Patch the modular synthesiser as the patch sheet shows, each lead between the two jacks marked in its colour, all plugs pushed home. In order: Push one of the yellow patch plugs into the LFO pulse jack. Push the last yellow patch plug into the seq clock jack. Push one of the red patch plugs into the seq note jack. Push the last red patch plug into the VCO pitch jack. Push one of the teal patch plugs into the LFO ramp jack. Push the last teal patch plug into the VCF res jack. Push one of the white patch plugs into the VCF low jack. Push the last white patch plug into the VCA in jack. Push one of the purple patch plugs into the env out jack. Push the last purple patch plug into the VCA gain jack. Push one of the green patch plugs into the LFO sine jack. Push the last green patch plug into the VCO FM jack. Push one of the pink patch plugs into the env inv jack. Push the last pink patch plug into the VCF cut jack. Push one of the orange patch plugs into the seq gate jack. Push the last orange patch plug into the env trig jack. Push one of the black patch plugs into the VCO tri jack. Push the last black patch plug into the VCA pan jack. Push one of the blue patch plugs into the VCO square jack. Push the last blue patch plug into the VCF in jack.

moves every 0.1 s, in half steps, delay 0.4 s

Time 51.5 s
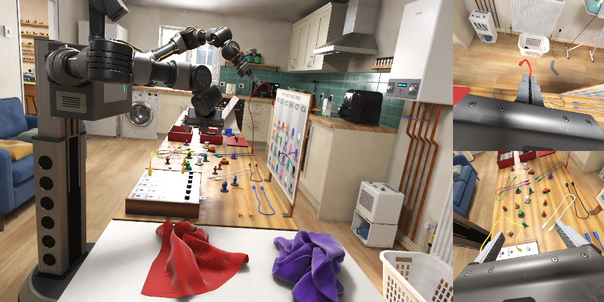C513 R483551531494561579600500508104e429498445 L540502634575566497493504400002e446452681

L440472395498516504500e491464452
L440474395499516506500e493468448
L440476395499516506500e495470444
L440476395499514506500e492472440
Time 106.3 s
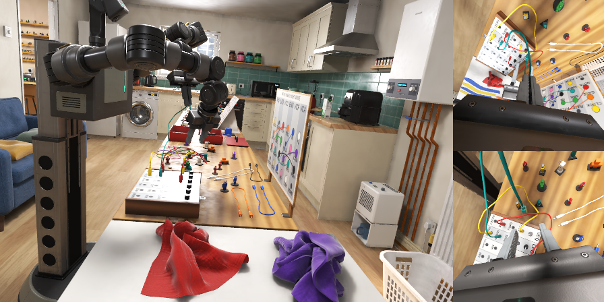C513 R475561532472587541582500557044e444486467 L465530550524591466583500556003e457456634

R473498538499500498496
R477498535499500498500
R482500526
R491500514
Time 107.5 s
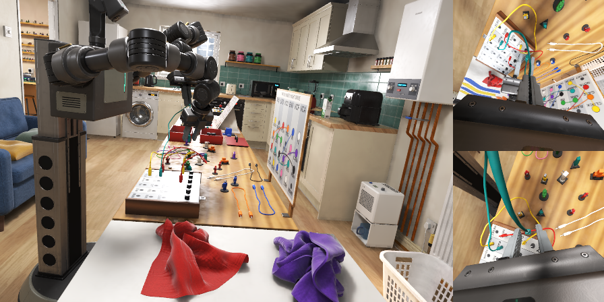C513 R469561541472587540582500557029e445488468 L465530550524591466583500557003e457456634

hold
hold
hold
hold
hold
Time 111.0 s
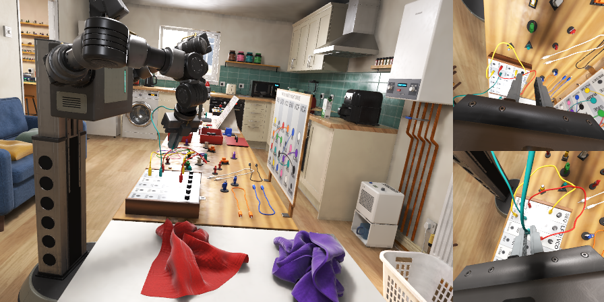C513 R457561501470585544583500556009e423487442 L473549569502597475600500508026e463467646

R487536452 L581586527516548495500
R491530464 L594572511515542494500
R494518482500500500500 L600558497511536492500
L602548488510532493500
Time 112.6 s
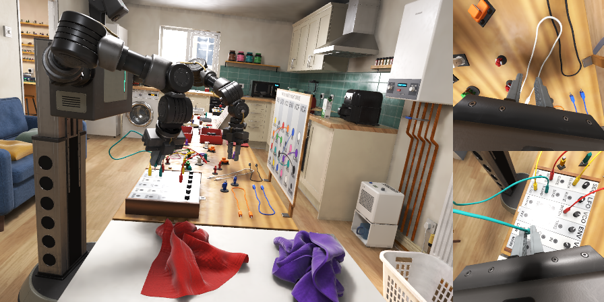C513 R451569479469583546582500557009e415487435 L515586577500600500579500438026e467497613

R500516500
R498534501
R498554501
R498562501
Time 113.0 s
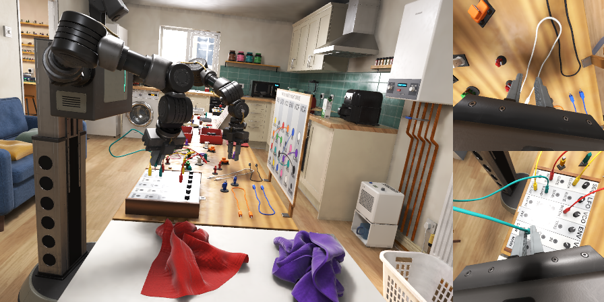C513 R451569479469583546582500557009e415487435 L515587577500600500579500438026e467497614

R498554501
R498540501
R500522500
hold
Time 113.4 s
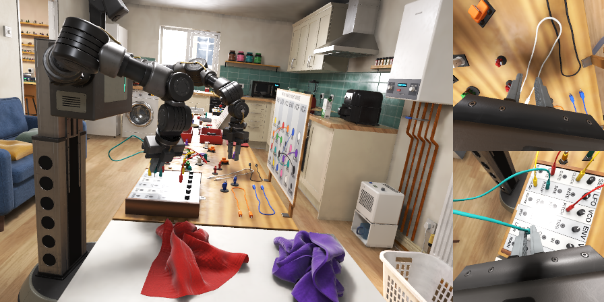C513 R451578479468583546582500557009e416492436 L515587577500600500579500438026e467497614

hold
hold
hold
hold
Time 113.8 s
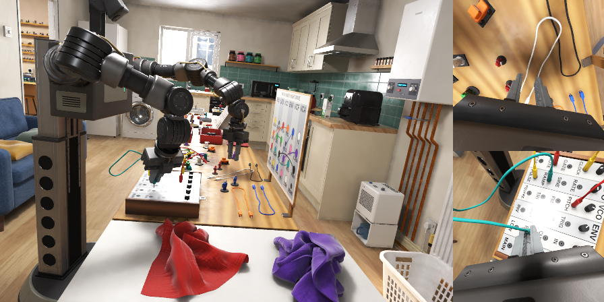C513 R451584479469583546582500557009e417495436 L515587577500600500579500438026e467497614

hold
hold
hold
hold
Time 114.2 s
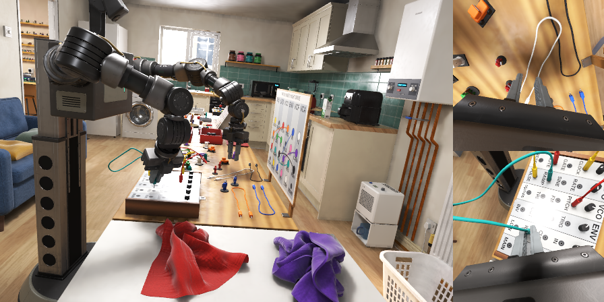C513 R451583479469583546582500557009e417495436 L515587577500600500579500438026e467497614

R498504501
R498506501
R498510501
R498512501
R498514501
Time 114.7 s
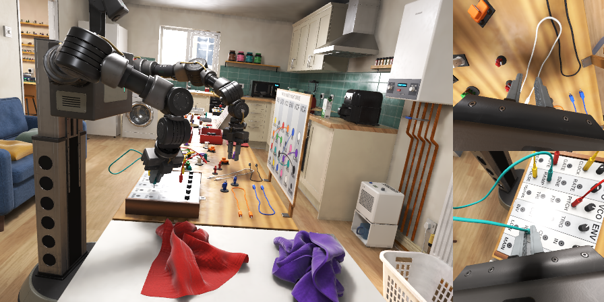C513 R451583479469583546582500557009e417495436 L515587577500600500579500438026e467497614

R500514500 L501502502500500500493
R500514500 L507514510500504500500
R500518500 L513528518500508500500
R500522500 L518542524500510500500e506542501
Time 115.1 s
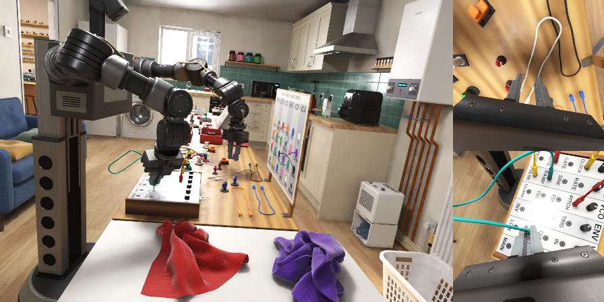C513 R451586479469583546582500557009e417497436 L515587577500600500579500438026e467497614

R500524500 L519548525500510500500
R498524501 L515550519
R498524501 L509546508
L504542502
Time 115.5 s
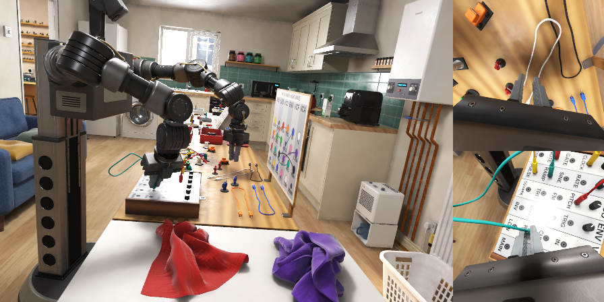C513 R451588479469583546582500557009e418498436 L516590579500600500577500436019e467501614

R498518501 L503538500
R498508501 L504524499
R498500501
R498498501 L503500498500502500500
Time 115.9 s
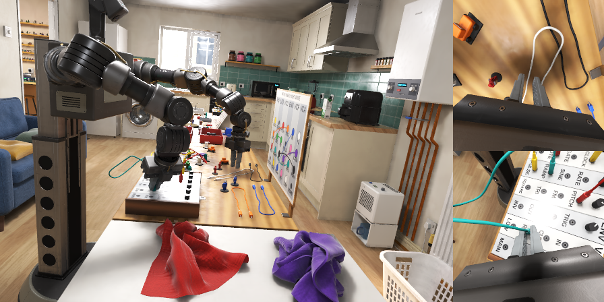C513 R451589479469583546582500557009e419499436 L519599583500600500574500433019e466509612

L499498498
hold
L498498501500500500481
hold
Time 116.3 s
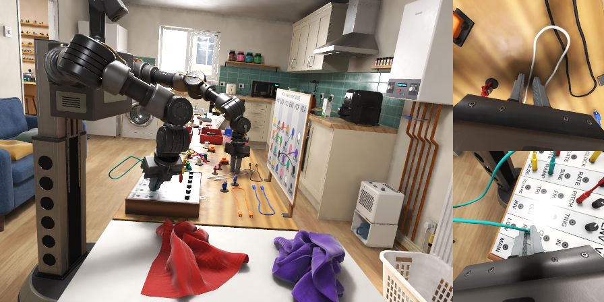C513 R451589479469583546582500557009e418499436 L519603583500600500574500433019e466512612

hold
hold
hold
hold
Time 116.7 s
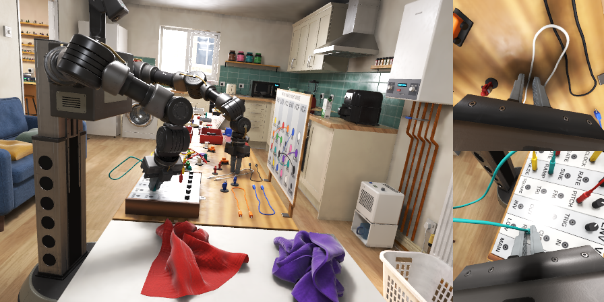C513 R451589479469583546582500557009e418499436 L519603583500600500574500433019e466511612

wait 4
R498498501500500500510
hold
hold
hold
R504492495 L500496500
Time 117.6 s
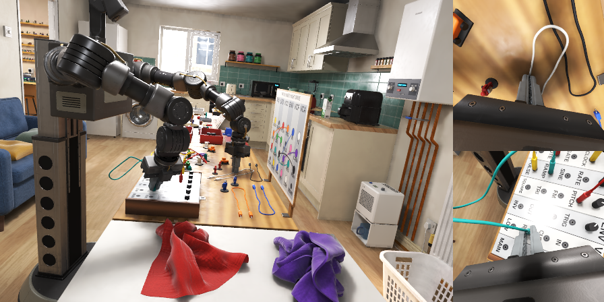C513 R451589479469583546582500557009e418499436 L519603583500600500574500432003e466511612

R509480488 L500488500
R514464482 L499474498500498500500
R515450476e503464508 L498464497
R518432474 L493458490494494499500
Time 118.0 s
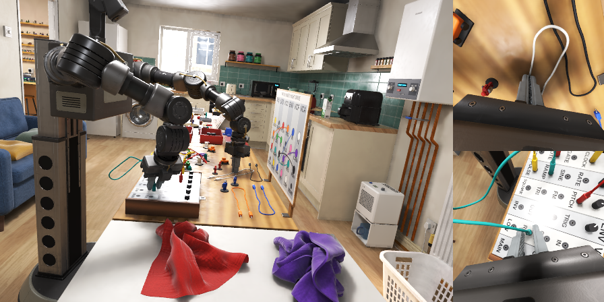C513 R451589479469583546582500557019e418499436 L519603583500600500574500432003e466511612

R519416473 L490456480490490500500
R524410492501504502500 L485448474486484501500
R534416525506510505500 L482436466484482499500
R543430563510518507521 L481420462483478498500
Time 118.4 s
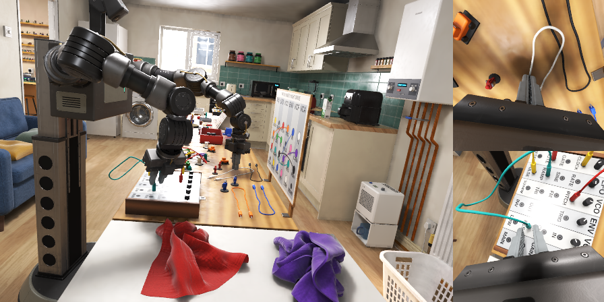C513 R454580475469583546583500556019e418493437 L518597581500600499575499434003e467506613

R549450594513524508500 L479410459482476499500
R546468611516528508540 L477402453479472499500
R547474615516530508532 L472398443473468498500
R548474616518530507538e515532504 L471394439469464496500e500458563
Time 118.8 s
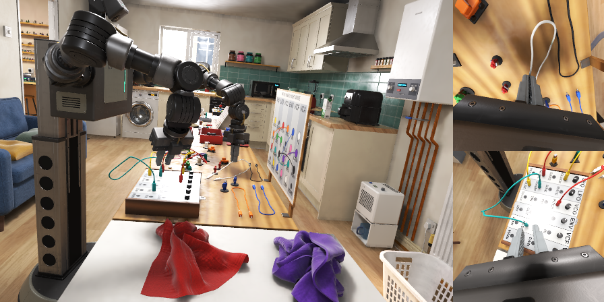C513 R460564478470581550586500551019e420486440 L515585575502599489582492443003e469498622

R551472617518530507500 L471386439465460494500e499456558
R550474615518528504531 L472380443465458494500e497462552
R548476609517528502500 L476378448465460494500e495466544
R544478597517526502500 L479378453465460494500e494466535
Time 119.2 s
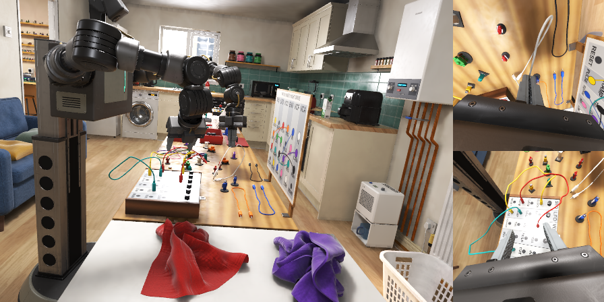C513 R469558499477574563594500534073e423491441 L511566565508596474592483464003e470489633

R537480582514522502500 L482374456465460494500
R531484564513518500500 L481372462465458494500
R522488549509514498500 L479372466468458494500
R513494530 L478372471470458497500
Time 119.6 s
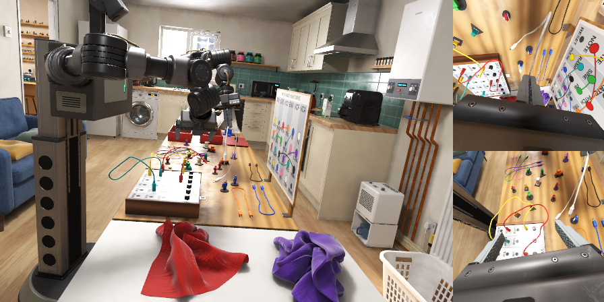C513 R478553520487566573598500517104e427497443 L506542555522588457596473495003e469481641

R506496515503504500500 L475374474474458502500e474432482
L473380478478460504500e468428474
L471388479479460506500e458416471
L471394482482462506500e450410470
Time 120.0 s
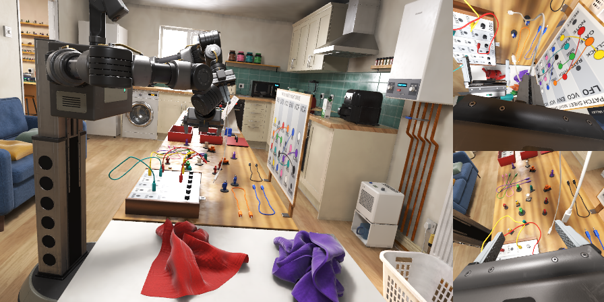C513 R483551530494562578600500508104e429501445 L502518548538576448592472527003e466473643

L471400485482464506500e440404470
L471412485485466506500e436412468
L471424485488468507500e433420465
L472438486490472510500e439436463
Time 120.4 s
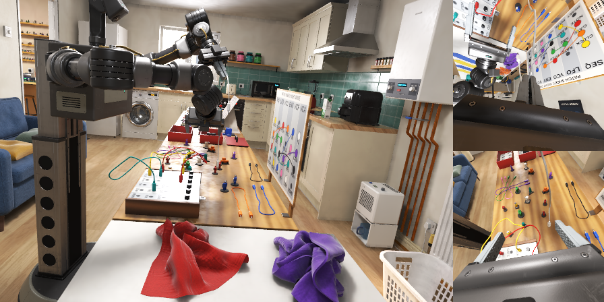C513 R483551531494561579600500508104e430502445 L497496544550570449582481554003e459457639

L473450488491476512500e446448468
L474460489493480510500e454460472
L478466491494484509500
L482474493495486506500
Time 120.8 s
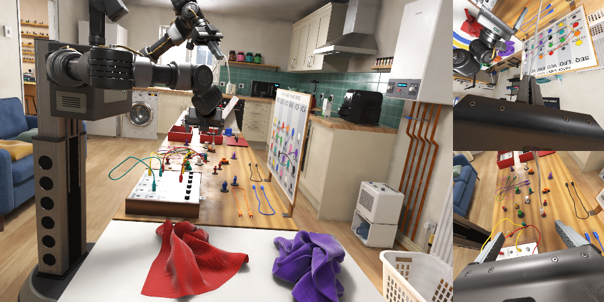C513 R483551531494561579600500508104e430502445 L491480541557569455569490571003e446442632

L489480496495490506500e479484486
L492488496497494502500e482486493
R500500500
hold
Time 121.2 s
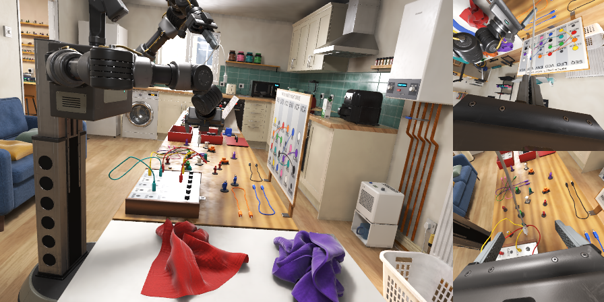C513 R483550531494561579600500508104e430502445 L487473539557571458561498580003e439436627

hold
hold
hold
hold
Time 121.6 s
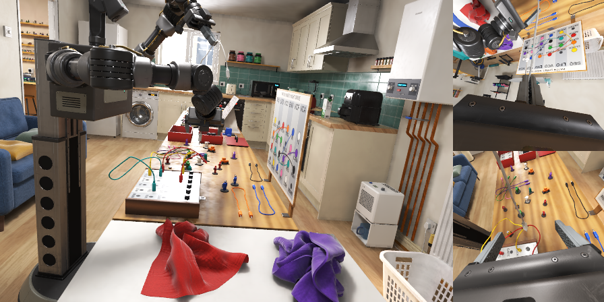C513 R483551531494561579600500508104e430502445 L486472539558571459558499581003e437434626

hold
hold
hold
hold
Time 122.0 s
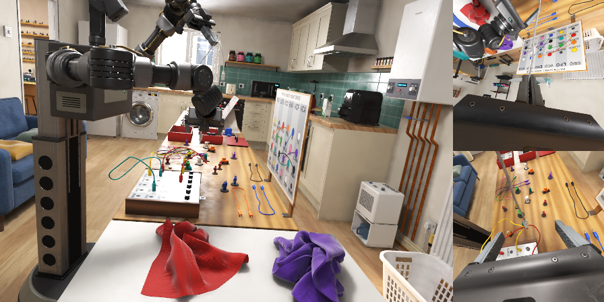C513 R483551531494561579600500508104e430502445 L486472539558571459558500581003e437434626

R498500514
R497500530
R496502551
R496502561
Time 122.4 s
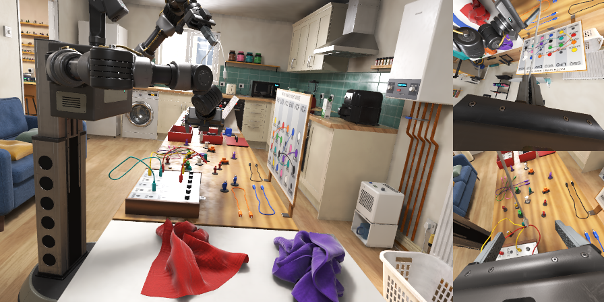C513 R483551531494561579600500508104e430502445 L486472539558571459558499581003e437434626

R495502566
R495500559500500500476
R495500549
R497500535
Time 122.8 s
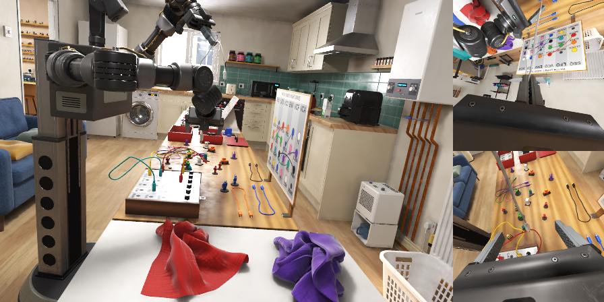C513 R482551539494562579600500508104e433503448 L486472539558571459558499581003e437434626

R499500518
R499500508
hold
R500500500500500500460
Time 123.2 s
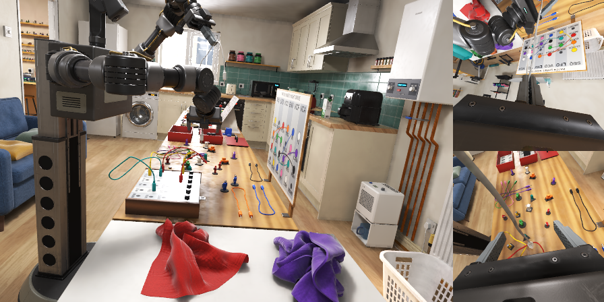C513 R482551549494562578600500508084e436505452 L486472539558571459558499581003e437434626

R500500500500500500460
R500500500500500500460
R500500500500500500462
hold
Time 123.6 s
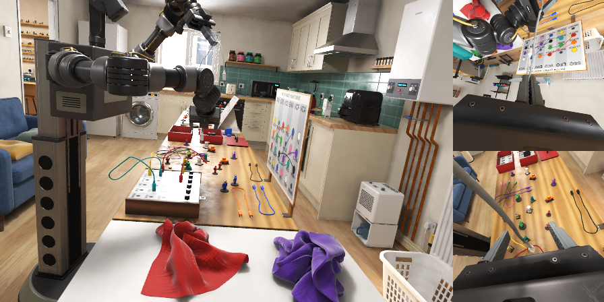C513 R482551550494562579600500508066e437505453 L486472539558571459558499581003e437434626

hold
hold
hold
R500500500499500498500
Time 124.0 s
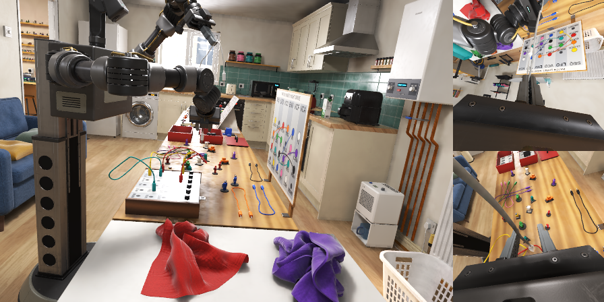C513 R482551549494562579600500508022e437505453 L486472539558571459558500581003e437434626

R499506498492500499500
R499512498482500499500
R499518498472500499500e521460527
R500520497466500495500e522450536
R499522496462500496500
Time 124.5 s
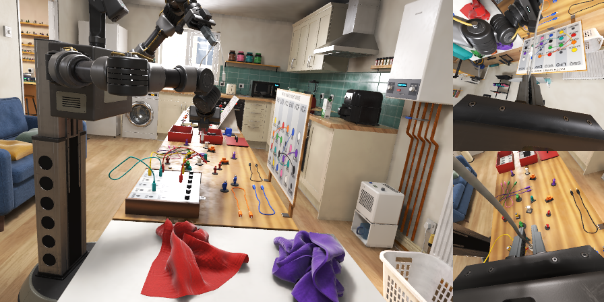C513 R482551549494562578600500508014e437504453 L486472539558571459558500581003e437434626

R501522494465500497500
R501516494470500497500
R501514494477500500510
R500508497487500500500
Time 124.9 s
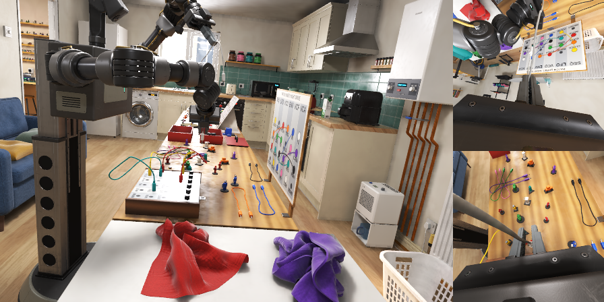C513 R482555549495575566600500508014e441496459 L486472539558571459558499581003e437434626

R500502500
hold
hold
hold
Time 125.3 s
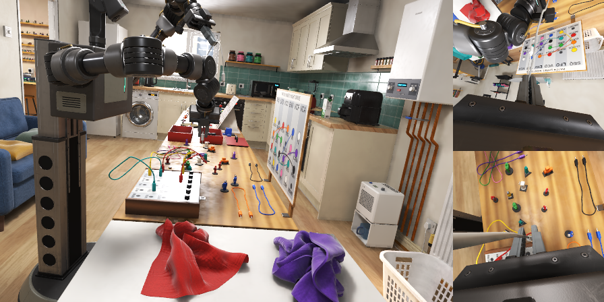C513 R482558548496586551600500508020e444491465 L486472539558571459558499581003e437434626

hold
hold
hold
hold
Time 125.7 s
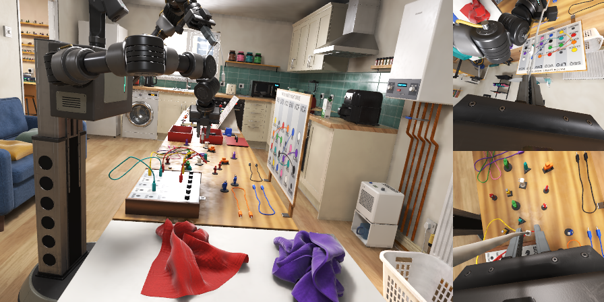C513 R482558548496586550600500508024e444491465 L486472539558571459558499581003e437434626

R499502496
R499504496
R499504496
hold
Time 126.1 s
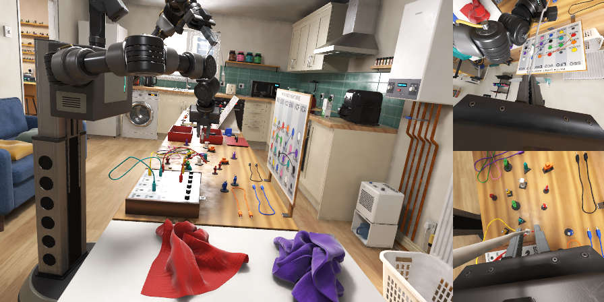C513 R482558548496586550600500508024e444491465 L486472539558571459558499581003e437434626

R500500500500500500476
hold
hold
hold
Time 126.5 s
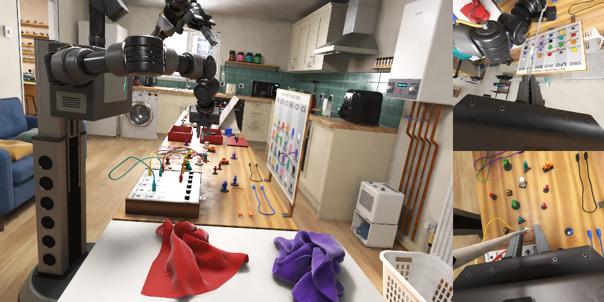C513 R482559547496586550600500508024e444492465 L486472539558571459558499581003e437434626

hold
hold
hold
hold
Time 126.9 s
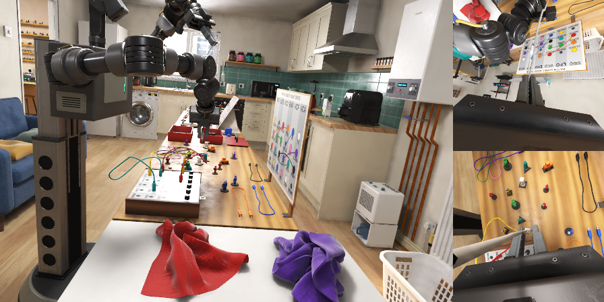C513 R482559547496586550600500508012e444492465 L486472539558571459558500581003e437434626

hold
hold
hold
hold
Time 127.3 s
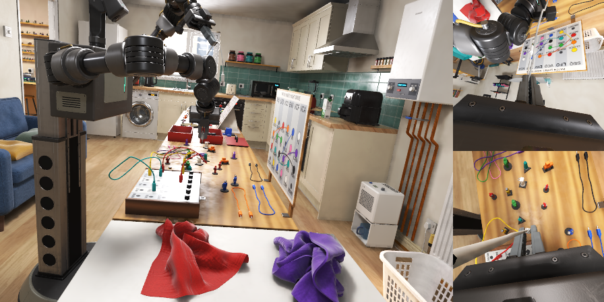C513 R482559547496586550600500508012e444492465 L486472539558571459558499581003e437434626

hold
hold
hold
hold
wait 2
